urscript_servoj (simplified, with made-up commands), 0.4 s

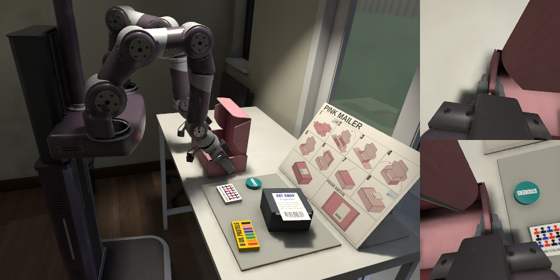R joints -13 36 37 112 3 -41 1, 454 -115 852, 58 10 -81, 15 -99 -1, 13. L joints -22 9 77 87 37 -32 -7, 433 109 856, 60 10 -79, 15 -99 -1, 13. Torso joints 743. Base. Camera 211 -992 1433, 16 87 -46, 99 -16 4
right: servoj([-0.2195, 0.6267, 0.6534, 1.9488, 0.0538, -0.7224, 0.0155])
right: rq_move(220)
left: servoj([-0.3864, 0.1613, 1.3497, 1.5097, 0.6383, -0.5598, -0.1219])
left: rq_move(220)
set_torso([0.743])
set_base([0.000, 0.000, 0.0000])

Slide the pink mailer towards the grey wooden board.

right: servoj([-0.2156, 0.6272, 0.6533, 1.9483, 0.0432, -0.7210, 0.0137])
right: rq_move(254)
left: servoj([-0.3900, 0.1637, 1.3482, 1.5067, 0.6424, -0.5588, -0.1214])
left: rq_move(235)
set_base([0.002, -0.008, -0.0161])
